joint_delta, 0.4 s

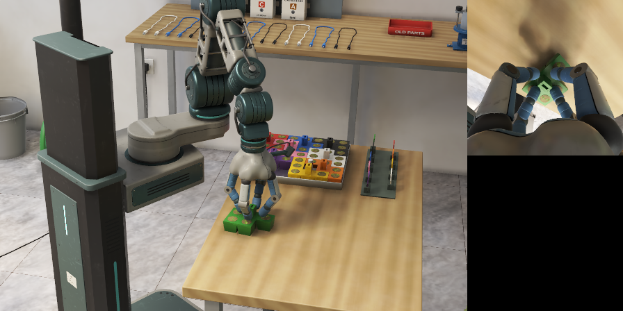R joints 14 99 15 121 0 43 41, 93 -343 847, 0 0 -100, -90 -44 0, 34, tips 0 -26 158, 26 0 158, 0 27 158, -26 0 158. Torso joints 538. Base. Camera -1010 -1463 1740, 61 66 -43, 73 -68 1

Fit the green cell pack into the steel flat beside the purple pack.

R500500500500500499500488t500506500i493500500m500494500r506500500 B500500500
